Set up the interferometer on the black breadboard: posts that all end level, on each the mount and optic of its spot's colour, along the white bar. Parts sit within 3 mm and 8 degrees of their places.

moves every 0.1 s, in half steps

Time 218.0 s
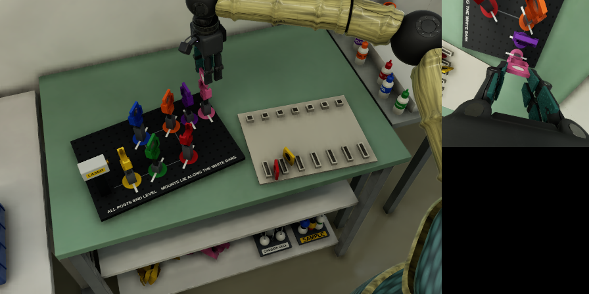C554 R487715467500600501455500589040e604662435

hold
hold
hold
R504506502500498500500
R504510502502498500500
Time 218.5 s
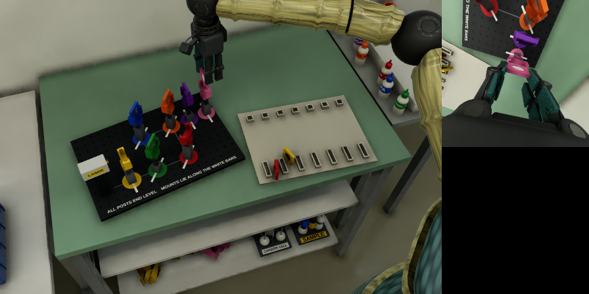C554 R488716468500600501454499589040e604662435

R502514502
R502514502
R502514502
R502512502
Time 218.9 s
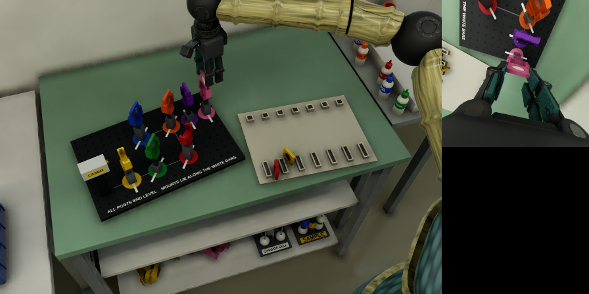C554 R488718468500600502454499589040e604663436

R502512500
R502514500
R502514502
R502512502
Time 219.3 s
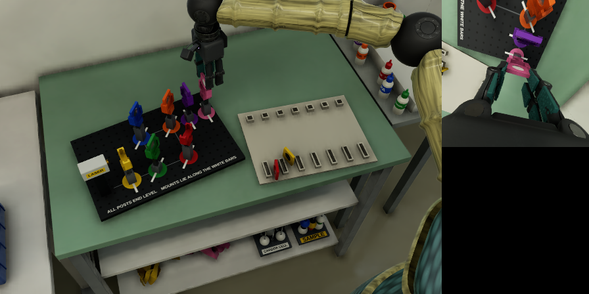C554 R488720468500600501454499589040e605664436

R502512500
R500512500
R500512502
R502512502
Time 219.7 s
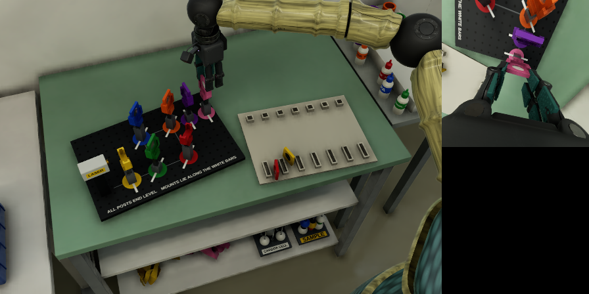C554 R488723468500600501454499589040e604665436

R502508500
R502506500
hold
hold
R502502502500500500500
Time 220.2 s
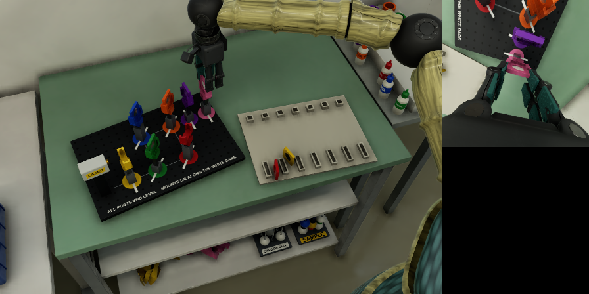C554 R488723468500600502454499589040e605665436

hold
hold
hold
R502504500500500500510
hold
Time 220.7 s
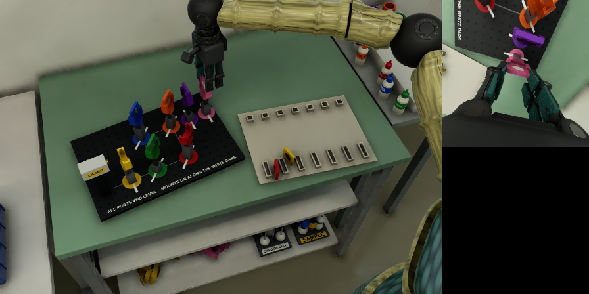C554 R488723468500600502454499589044e605665436

hold
R500502502
hold
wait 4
R502500500
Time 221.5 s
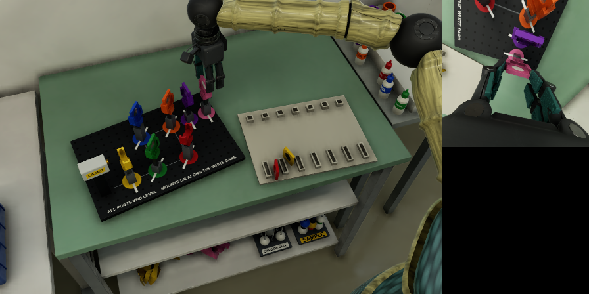C554 R488723468500600502454499589050e605665436

hold
hold
hold
R502494500
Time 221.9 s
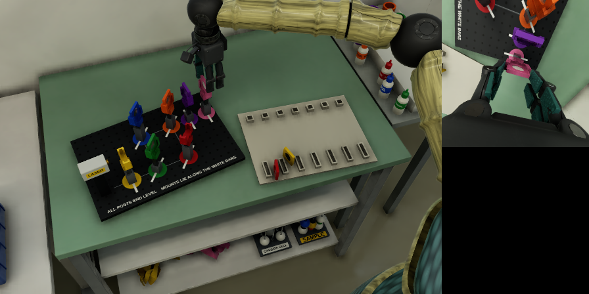C554 R488722468500600502454499589050e605665436

R502482500
R502470500
R504466498
R515476490500498498500
